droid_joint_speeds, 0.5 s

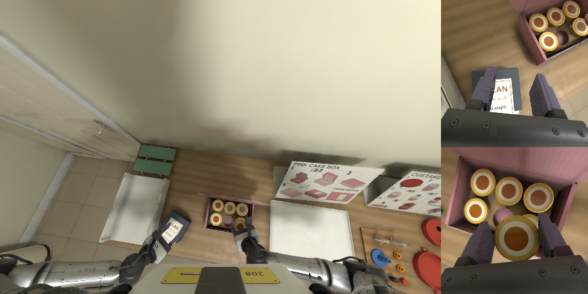R joints -10 39 -80 123 -37 -68 -104, 122 -93 147, 54 21 -82, 28 -96 -6, 63. L joints 0 68 -95 131 -58 -44 -96, 101 212 202, 52 -48 -71, -68 -73 0, 50. Torso joints 748. Base. Head 0 69. Camera 216 0 931, 36 0 -93, 0 -100 0

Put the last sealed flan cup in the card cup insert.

[0.15, -0.18, -0.07, -0.11, 0.17, 0.04, -0.26, 0.40, 0.00, 0.00, 0.00, 0.00, 0.00, 0.00, 0.00, 0.47, 0.000, 0.000, 0.000, 0.000, 0.00, 0.00]
